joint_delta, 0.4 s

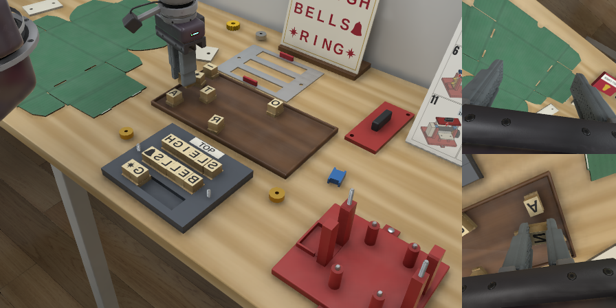R joints 3 62 22 74 0 23 31, 498 -215 858, 0 0 -100, 56 83 0, 23. L joints 1 21 33 89 0 37 -1, 459 199 1052, 0 0 -100, 0 100 0, 94. Torso joints 838. Base. Camera -277 -563 1396, 71 23 -66, 30 -95 -1

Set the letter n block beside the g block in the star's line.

R521406566617503410101477 B500500500
